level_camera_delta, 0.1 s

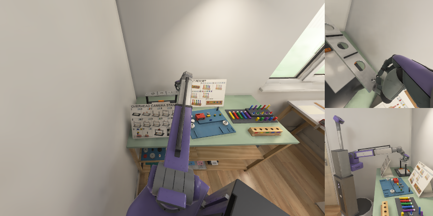R 148 616 901, 0 100 0, -33 0 94, 0, tips 18 38 104, 20 57 104, 7 33 70, -8 29 64, -17 31 56. Base. Head -49 44. Camera 1668, 0 69 72, 100 0 0

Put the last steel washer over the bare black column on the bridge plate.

R500504500500500500501t500504498i501495497m500500500r500500498l500500501
